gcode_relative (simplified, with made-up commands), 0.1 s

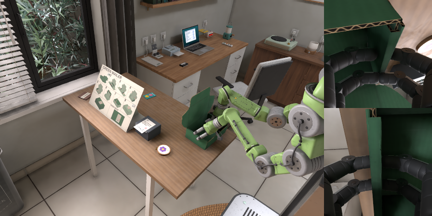R 512 -113 22, 1 0 -100, 4 100 0, 6, tips 19 -12 129, 18 10 129, -18 10 128, -18 -12 129. L 526 108 58, 53 28 -80, -2 95 32, 6, tips 18 14 132, 18 -9 126, -18 -4 126, -18 8 125. Base. Camera 107 974 953, 50 -62 -60, -74 -67 7

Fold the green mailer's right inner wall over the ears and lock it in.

T1 G91 G1 X0.6 Y-0.8 Z3.3 A-0.9 B-3.5 C-1.1 S9.4
T1 M100 (thumb) 0.0 -2.0 0.3
T1 M100 (middle) 0.0 1.1 0.4
T2 G91 G1 X0.0 Y0.0 Z0.0 A0.0 B0.0 C0.0 S0.0
T2 M100 (thumb) -0.2 1.1 1.0
T2 M100 (index) 0.0 -1.5 1.1
T2 M100 (middle) 0.0 -1.5 1.6
T2 M100 (ring) 0.0 1.5 1.6
